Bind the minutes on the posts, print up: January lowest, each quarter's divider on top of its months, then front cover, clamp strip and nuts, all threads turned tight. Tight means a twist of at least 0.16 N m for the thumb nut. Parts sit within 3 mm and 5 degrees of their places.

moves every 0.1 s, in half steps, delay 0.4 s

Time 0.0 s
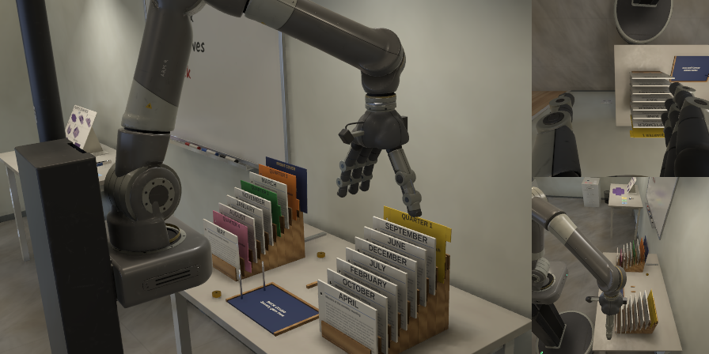C517 R552602551500600500448500585152t500408676i530590678m500590678r470590678e460495552

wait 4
Rt500501501i500499500m500499500r500499500
Rt500519508i500490504m500490504r500490504
Rt500561513i500463512m500463512r500463512
Rt500600503i500436512m500436512r500436512
Rt500622475i500435507m500435507r500435507
Ri500457501m500457501r500457501
hold
Ri500489498m500484498r500489498
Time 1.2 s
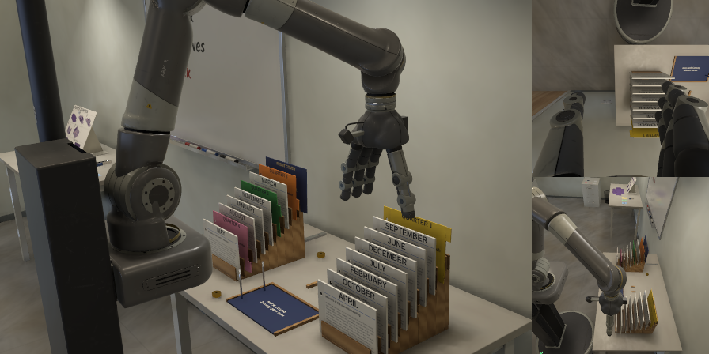C517 R552602551500600500448500585110t500438687i530571686m500571686r470571686e460495552

Rt500524483m500481499
Rt500501499m500479499
Rt500496501
Rt500496501m500478498
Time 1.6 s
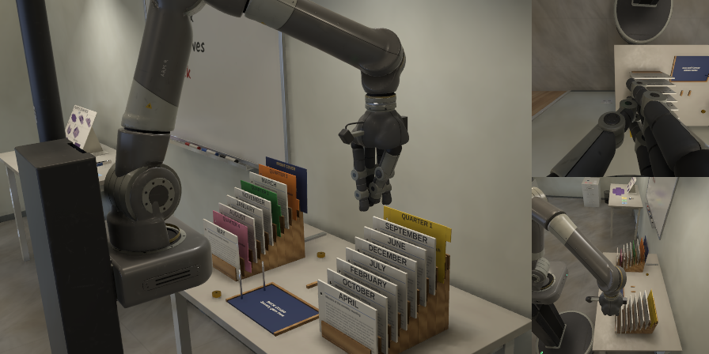C517 R552602551500600500448500585000t500521676i530518690m500537692r470518690e460495552

Rt500496502m500482498
Rt500496501
Rt500496501
Rt500496501
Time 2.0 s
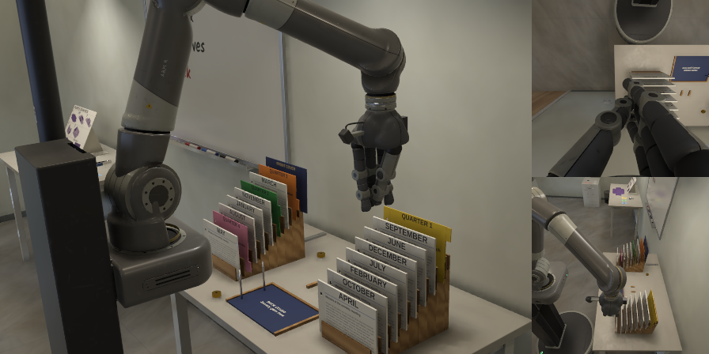C517 R552602551500600500448500585000t500514679i530512689m500532692r470512689e460495552

Rt500496501
Rt500496501
Rt500496501
Rt500496501m500497499
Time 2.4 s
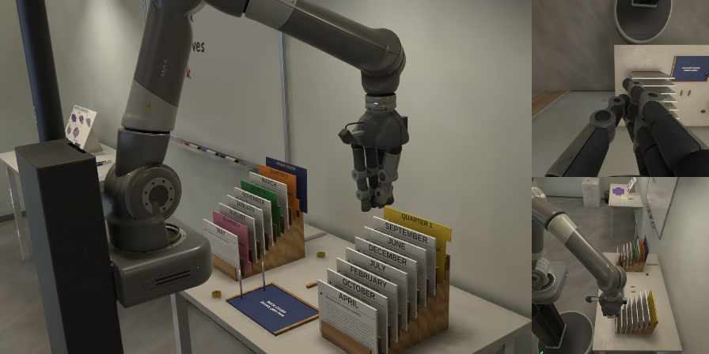C517 R552602551500600500448500585000t500505682i530512689m500523691r470512689e460495552

Rt500496501
Rt500496501
Rt500496501 B500500501
Rt500496501 B498500508
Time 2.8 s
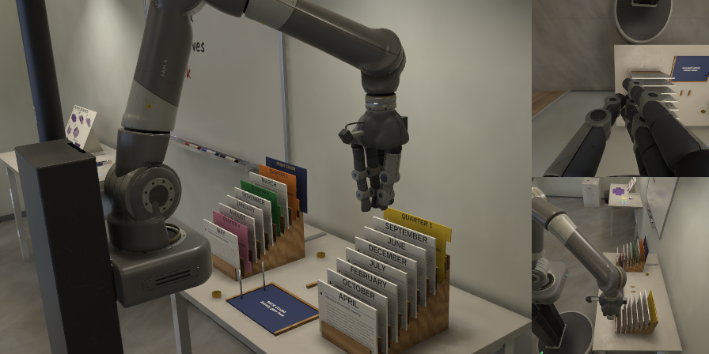C517 R552602551500600500448500585000t500497685i530512689m500517690r470512689e460495552

Rt500496501 B494500519
Rt500496501 B490500532
R496498501t500496501 B486499544
Rt500496500 B483499555
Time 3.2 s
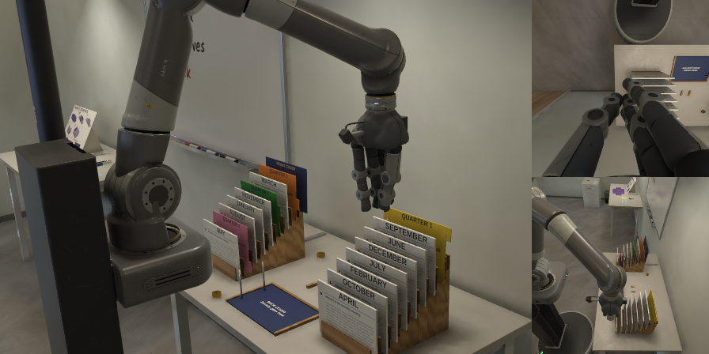C517 R552602551500600500447500585000t500492686i530512689m500513690r470512689e460495552

Rt500496500 B481499562
R500500500t500496500 B479499567
Rt500496500 B477499572
Rt500496500 B477498575
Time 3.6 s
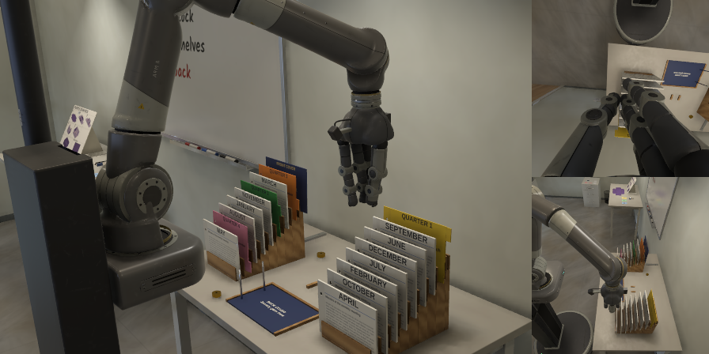C517 R545602563500600500438500579000t500488687i530512689m500510689r470512689e455495553

R498498500t500496500 B477498575
Rt500496500 B478498571
Rt500496500 B479499565
Rt500496500 B481499558
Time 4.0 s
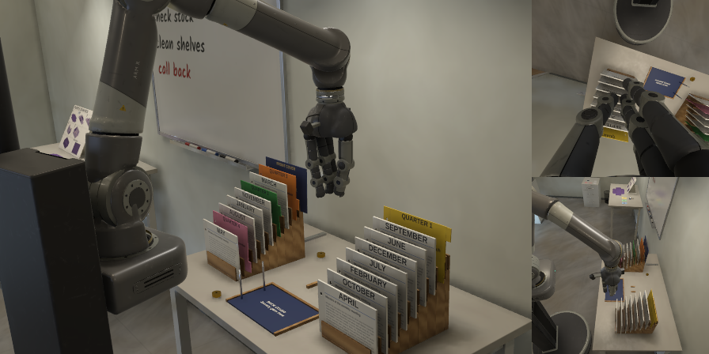C517 R528602582500600500423500564002t500484687i530512689m500509689r470512689e442495554

Rt500496500 B484499551
Rt500496500 B487499541
R502502500t500496500 B491499529
Rt500496500 B495500516
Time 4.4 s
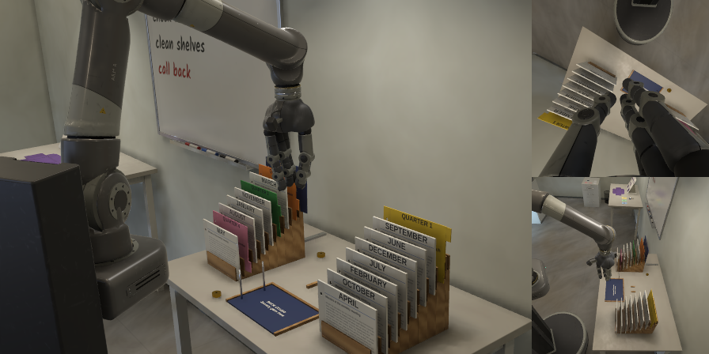C517 R506601598500600500411500546006t500480687i530512689m500509689r470512689e429495552

R504500499t500496500 B501500507
Rt500496500 B509500506
Rt500496500 B521500513
Rt500496500 B533500522
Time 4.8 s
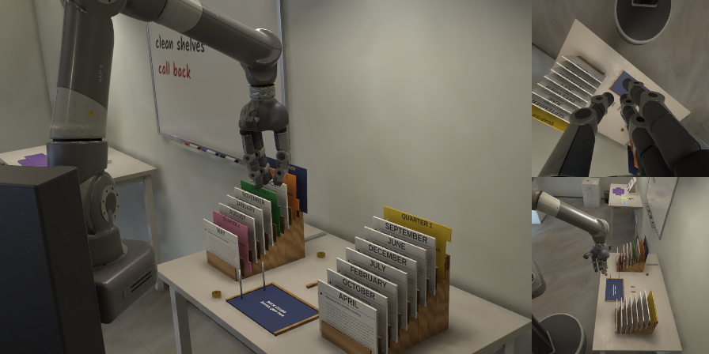C517 R494602604500600500406500535011t500475687i530512689m500509689r470512689e421495549

Rt500496500 B543501529
R499502506t500496500 B551501534
Rt500496500 B558502537
Rt500496500 B561502540
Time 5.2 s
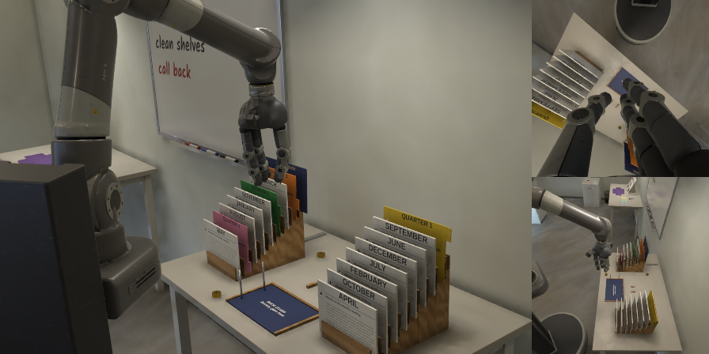C517 R494601611500600501406500533015t500471687i530512689m500509689r470512689e422495553

Rt500496500 B563502540
Rt500496500 B561502538
Rt500496500 B558502537
Rt500496500 B551502532
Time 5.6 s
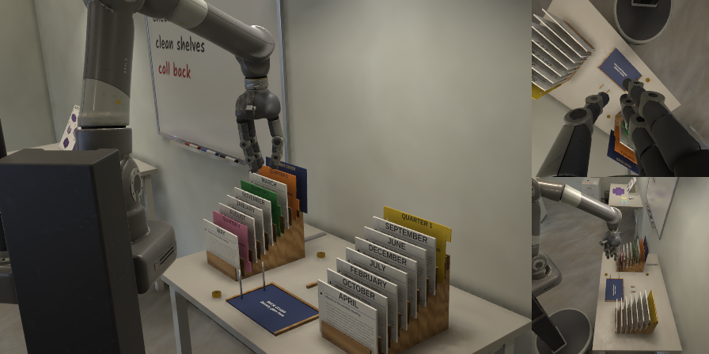C517 R489601644500600500403500522019t500467687i530512689m500509689r470512689e424495576

Rt500496500 B543501527
Rt500496500 B533501520
Rt500496500 B522501514
B510500506
